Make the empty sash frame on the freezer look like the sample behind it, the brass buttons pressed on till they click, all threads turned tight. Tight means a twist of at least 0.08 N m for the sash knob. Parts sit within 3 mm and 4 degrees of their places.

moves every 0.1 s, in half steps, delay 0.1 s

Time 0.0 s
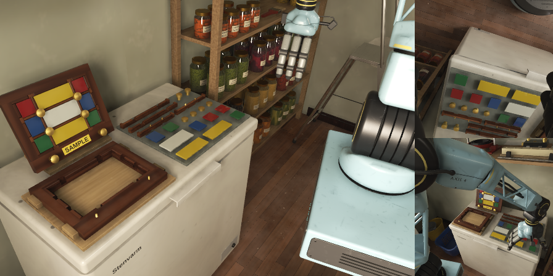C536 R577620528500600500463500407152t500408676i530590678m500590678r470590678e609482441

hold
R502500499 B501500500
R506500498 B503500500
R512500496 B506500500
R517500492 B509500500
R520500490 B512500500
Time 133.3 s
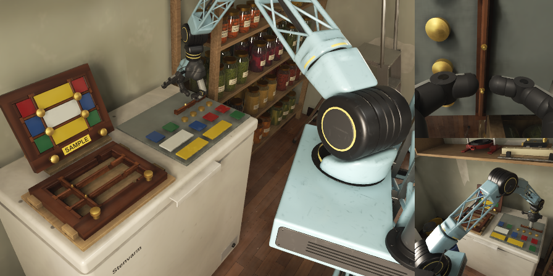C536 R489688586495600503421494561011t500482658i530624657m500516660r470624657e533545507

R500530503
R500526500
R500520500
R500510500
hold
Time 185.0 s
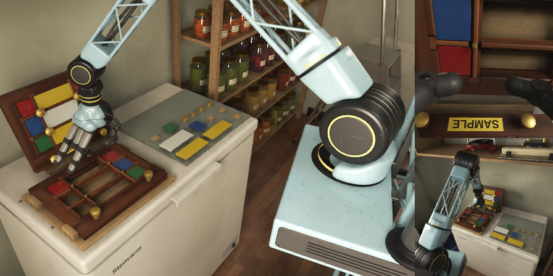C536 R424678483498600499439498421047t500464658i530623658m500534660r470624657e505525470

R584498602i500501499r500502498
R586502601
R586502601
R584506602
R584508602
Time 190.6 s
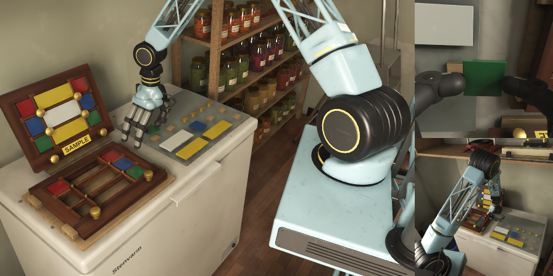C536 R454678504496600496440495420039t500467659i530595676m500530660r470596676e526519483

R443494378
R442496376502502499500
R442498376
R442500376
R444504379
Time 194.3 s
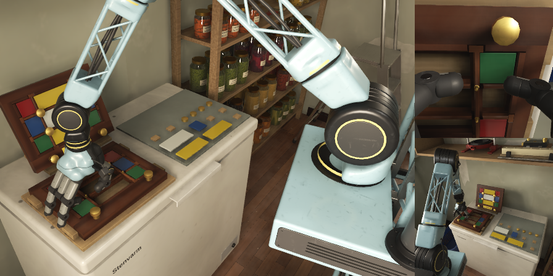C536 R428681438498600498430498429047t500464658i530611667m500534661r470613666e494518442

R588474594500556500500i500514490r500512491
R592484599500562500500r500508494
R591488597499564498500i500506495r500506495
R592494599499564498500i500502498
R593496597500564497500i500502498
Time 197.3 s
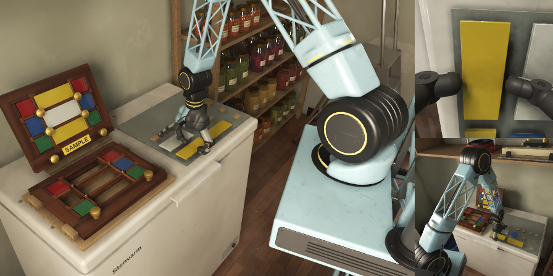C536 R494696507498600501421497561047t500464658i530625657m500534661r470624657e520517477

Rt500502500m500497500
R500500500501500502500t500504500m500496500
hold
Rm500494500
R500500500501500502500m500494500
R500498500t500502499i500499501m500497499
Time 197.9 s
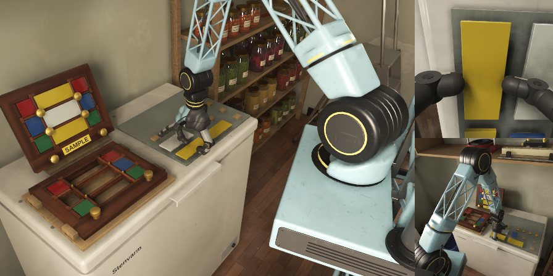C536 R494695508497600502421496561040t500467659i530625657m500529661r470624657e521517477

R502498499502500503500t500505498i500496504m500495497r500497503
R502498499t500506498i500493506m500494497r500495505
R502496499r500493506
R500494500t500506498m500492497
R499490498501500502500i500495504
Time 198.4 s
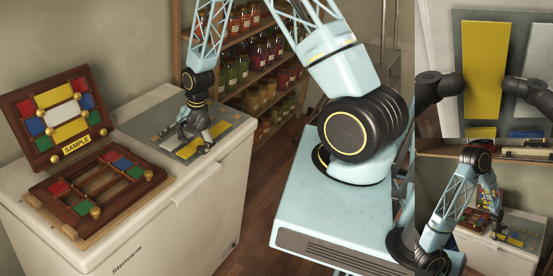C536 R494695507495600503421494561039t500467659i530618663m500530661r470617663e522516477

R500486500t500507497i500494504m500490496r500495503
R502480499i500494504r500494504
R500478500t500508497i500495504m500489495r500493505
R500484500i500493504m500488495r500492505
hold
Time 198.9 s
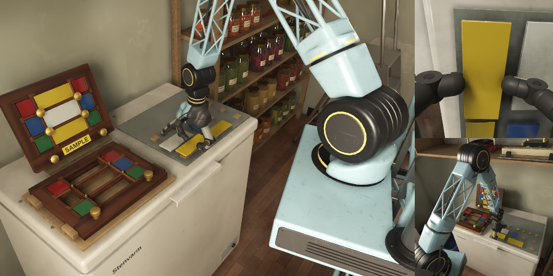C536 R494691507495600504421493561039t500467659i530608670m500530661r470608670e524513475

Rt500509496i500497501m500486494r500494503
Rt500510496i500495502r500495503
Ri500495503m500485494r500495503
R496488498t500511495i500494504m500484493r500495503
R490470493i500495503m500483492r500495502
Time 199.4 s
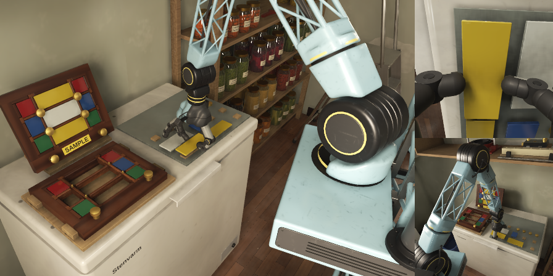C536 R494690507495600504421493561039t500468659i530601673m500530661r470601673e524513474

R474454475i500495502r500496502
R449448448i500496502r500496502
R425454424
R410466410
R405478404
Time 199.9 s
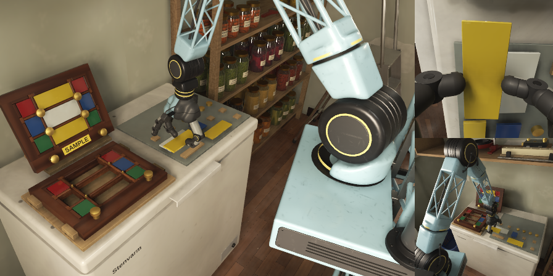C536 R480679494494600504421493561039t500467659i530596676m500530661r470596676e519505458

R402486403
R401492402500500497500t500512495i500498500r500499500
R401498402
R401504399
R401510402
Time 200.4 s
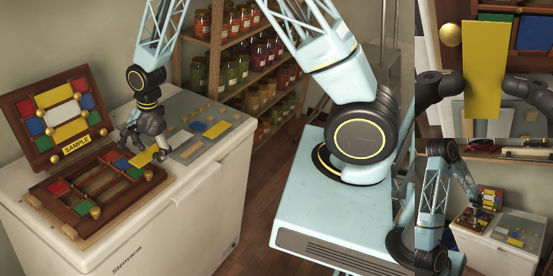C536 R455678469496600504421494561039t500468659i530594676m500530661r470594676e504507437

R406516405
R411524412498500501500
R429532428
R452538453
R478532477
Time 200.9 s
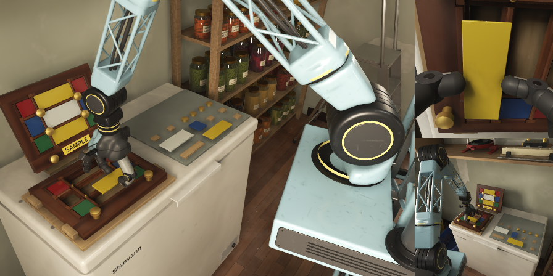C536 R435685448496600504421495561039t500468659i530594676m500530661r470594676e492515424

R491516492
hold
hold
hold
Ri500505498r500506497
Ri500510495r500510495
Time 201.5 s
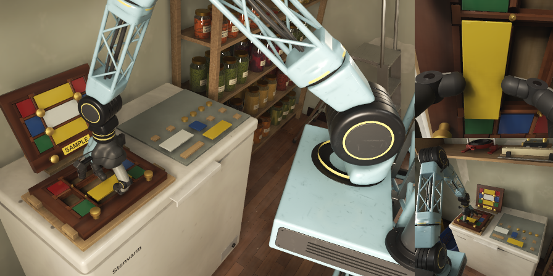C536 R434687448496600504421494561039t500468659i530594676m500530661r470595676e490517423

Rr500510495
Ri500509495r500509495
Ri500509494r500509494
Ri500509494r500509494
Ri500509494r500509494
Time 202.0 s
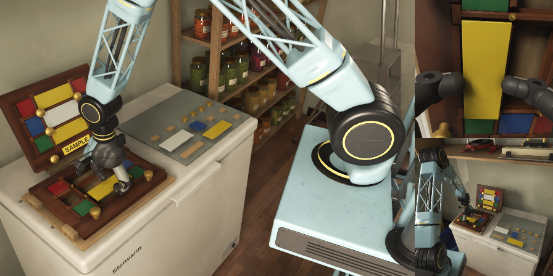C536 R434686448495600503421494561039t500468659i530608668m500530661r470609668e490517424

Ri500508494r500509494
hold
hold
R503504500
R504510502499502498500
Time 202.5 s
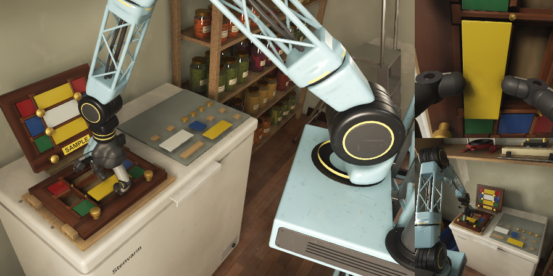C536 R434687448495600504421494561039t500468659i530617662m500530661r470619661e490517424

R504514502
R501512502
R502508499
R500504500
R500504500
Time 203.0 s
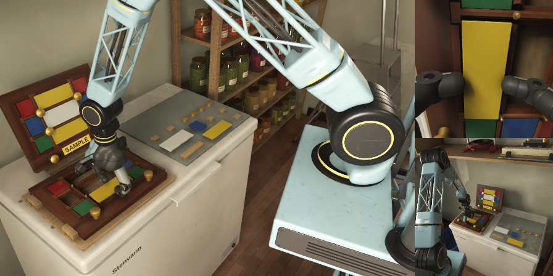C536 R435689448496600503422495562039t500468659i530617662m500530661r470619661e489519425

R500504500
hold
hold
R500500500t500506498m500491497r500503497
Rt500499500m500499500r500499500
R500498500m500501500r500499501
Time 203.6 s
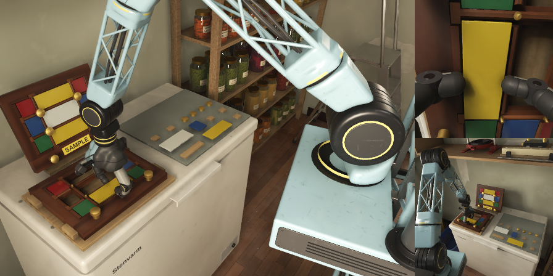C536 R435690448496600503422495562039t500467659i530617662m500530661r470619661e488519425

R501492502r500499501
R505476506t500498500i500501500m500502500r500501500
R512462519t500495500i500504498m500505500r500503498
R530452547t500493504m500507504r500504497
R548454577i500504497r500503497
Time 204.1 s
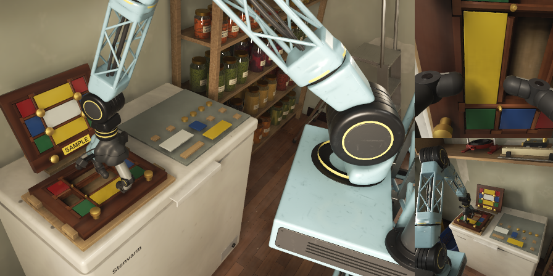C536 R439682454496600503422495562050t500462661i530621659m500536663r470623659e493514426

R561462602i500503498r500502498
R570474613499498498500t500499501i500503498
R573486618
R573492618
R575498616
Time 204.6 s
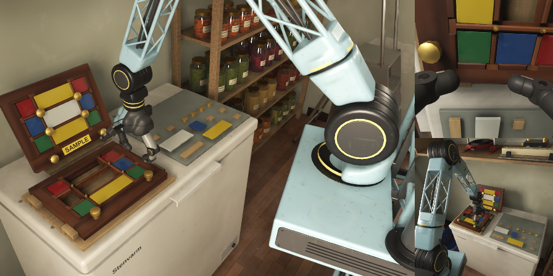C536 R456677482496600503421496561054t500461663i530625657m500538665r470624657e506509445

R573502618499500498500
R573508618
R572514616499498498500
R569524608
R561532597
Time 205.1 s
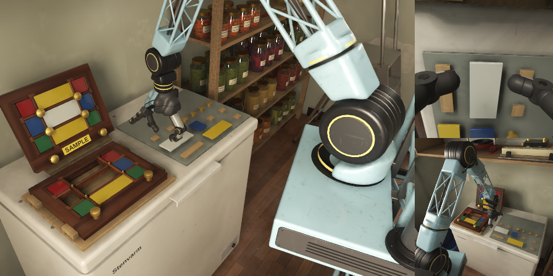C536 R474681511497600501420497560054t500461662i530625657m500538665r470624657e516512465

R543540568
R524540539
R509526516
hold
R500500500
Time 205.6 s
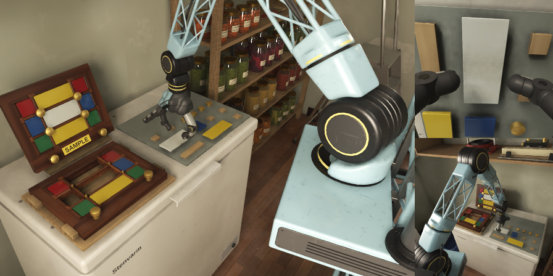C536 R479687519498600501420497560054t500461662i530625657m500538665r470624657e518518475

hold
hold
hold
R500508500
R500520500
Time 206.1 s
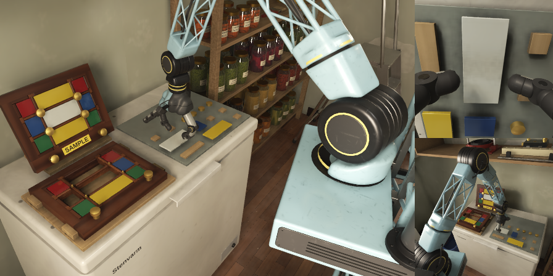C536 R479688519498600502420497560054t500461662i530625657m500538665r470624657e517518475

R500528500
R500530500
R500524500
R500518500
R498508501502502499500
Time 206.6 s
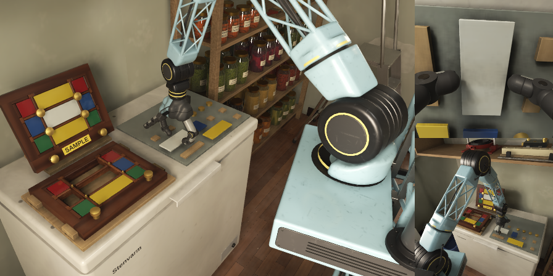C536 R479694519498600502420497560054t500461662i530625657m500538665r470624657e515522477

hold
R499500498500500500500
hold
hold
R500500500t500504495m500496495
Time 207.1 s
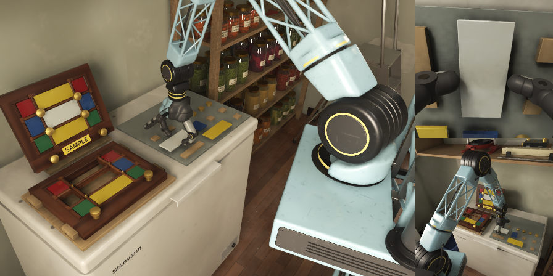C536 R479695519498600502421497561054t500461662i530625657m500538665r470624657e514523477

R500502500t500505495m500495495
Rm500495496
R500504500m500496499
Rt500499501m500499500
Rt500500503i500499501m500495498r500499501
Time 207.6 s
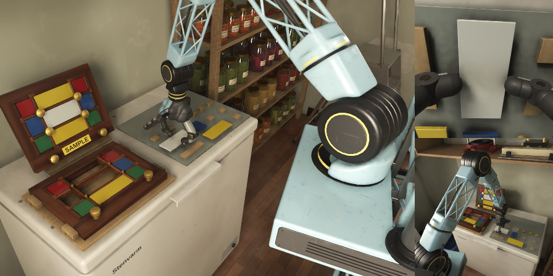C536 R479695519498600502421497561047t500464658i530625657m500533660r470624657e514523478

Rt500503502i500495504m500490496r500493506
Rt500506500i500491507m500488495
R502502499501500502500t500507499i500492506m500488496r500492506
Rt500508497i500492506r500492506
R502500499501500502500i500492505r500492506
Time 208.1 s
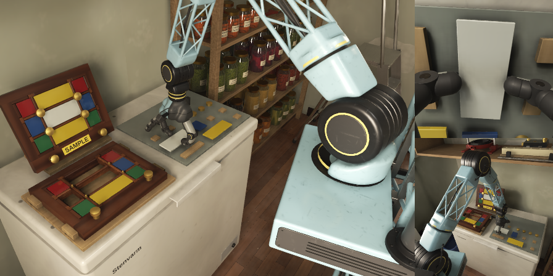C536 R479695519497600502421496561046t500463660i530614666m500533660r470614666e515523477

R500500500501500502500i500492505r500492505
R500498500502500503500i500492505m500487496r500492505
R502494499502500503500i500492505r500492505
R502490499502500503500i500492505r500492505
R500486500i500491504r500493504
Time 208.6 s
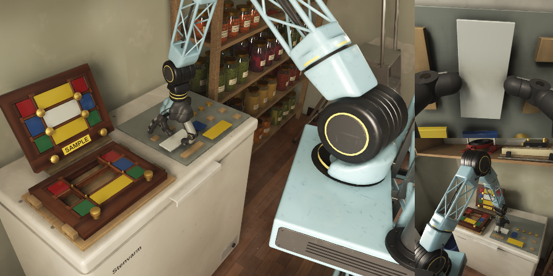C536 R479694519495600504421494561046t500463660i530603673m500532660r470603673e516521477

R500480500
R500478500i500495502
R500482500
R500492500
Rm500488496r500498500
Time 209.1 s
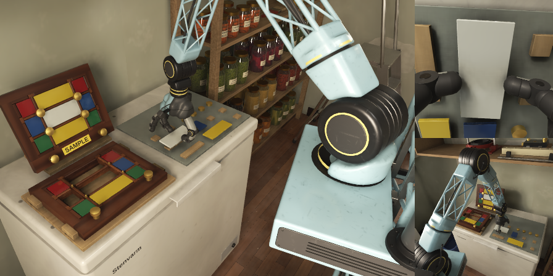C536 R479690519495600504421493561046t500463660i530595676m500532660r470598675e517519476

hold
Rr500498501
R498488497
R491470492
R475454474
R453448448
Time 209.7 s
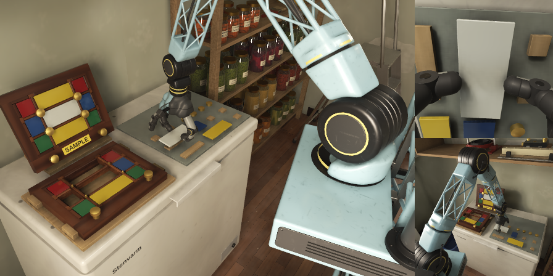C536 R477685517495600504421493561046t500463660i530595676m500532661r470596676e518515472

R430454423
R415464407
R408476401
R407486400
R406494398499500498500
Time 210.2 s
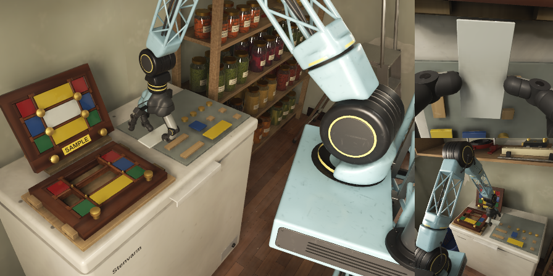C536 R459677497495600504421493561046t500463660i530595676m500532661r470596676e508511453

R407498397
R406504398
R407510400
R409516403
R414524409498502501500
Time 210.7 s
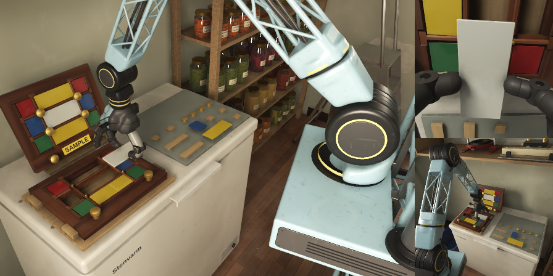C536 R433679469496600504421494561046t500463660i530595676m500532661r470596676e495515435

R433532428
R457536452
R479530476
R493516490
hold
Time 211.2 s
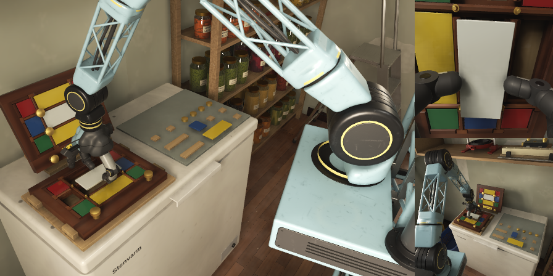C536 R423686458496600503421495562046t500463660i530595676m500532661r470596676e487523429

hold
R501498502
Rt500508496i500506497m500489497r500507497
Ri500508496r500508496
Ri500508496r500508496
